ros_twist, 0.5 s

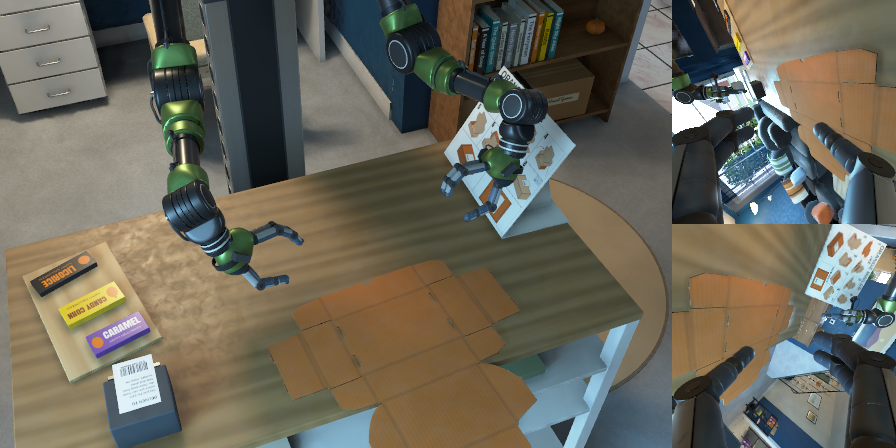R 749 -146 202, 1 87 -50, -42 46 79, 65, tips 0 -42 146, 12 40 147, -12 40 147. L 718 241 202, 14 -85 -50, 34 52 -79, 65, tips 0 42 145, 12 -41 147, -12 -41 147. Base. Camera 1705 -360 1241, -68 22 -70, 33 94 -2

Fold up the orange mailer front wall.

right_twist: {linear: {x: -0.001, y: 0.001, z: -0.093}, angular: {x: 0.00, y: 0.00, z: 0.00}}
right_gripper: {position: 0.066}
right_thumb: {thumb_x: 0.000, thumb_y: 0.000, thumb_z: 0.000}
right_index: {index_x: 0.000, index_y: 0.000, index_z: 0.000}
right_middle: {middle_x: 0.000, middle_y: 0.000, middle_z: 0.000}
left_twist: {linear: {x: -0.001, y: -0.001, z: -0.092}, angular: {x: 0.00, y: 0.00, z: 0.00}}
left_gripper: {position: 0.066}
left_thumb: {thumb_x: 0.000, thumb_y: 0.000, thumb_z: 0.000}
left_index: {index_x: 0.000, index_y: 0.000, index_z: 0.000}
left_middle: {middle_x: 0.000, middle_y: 0.000, middle_z: 0.000}
cmd_vel: {linear: {x: 0.000, y: 0.000}, angular: {z: 0.000}}
